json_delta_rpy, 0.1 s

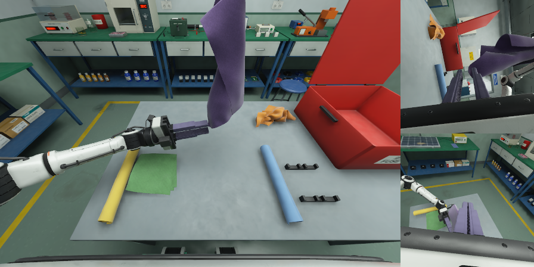R 517 -59 1312, 35 74 -57, 91 -43 0, 2. L 481 -18 962, 13 -99 11, -1 11 99, 25. Base. Head 0 48. Camera 149 0 1299, 67 0 -74, 0 -100 0

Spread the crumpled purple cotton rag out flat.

{"right": {"grip": 0.00}, "left": {"position": {"x": 0.0, "y": -0.1, "z": 2.1}, "grip": 0.11}}
